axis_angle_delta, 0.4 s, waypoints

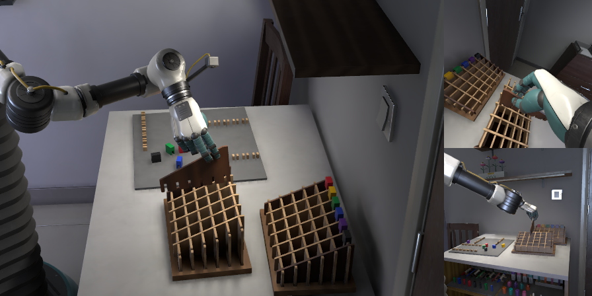R 357 -708 231, 31 -25 -92, -55 -84 5, 0, tips 15 39 124, 24 53 126, 6 54 126, -10 42 56, -22 42 51. Base. Camera -453 -1751 1067, 53 66 -53, 78 -63 -1

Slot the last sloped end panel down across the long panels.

position: 0.0 0.1 0.0; rotation: -0.13 0.12 -0.98 0.2; thumb: 0.2 1.6 -0.6; index: -0.2 -0.9 -0.3; middle: 0.0 -0.8 -0.4; ring: 0.0 0.0 0.0; little: 0.0 0.0 0.0
base: -1.9 -5.9 -0.7
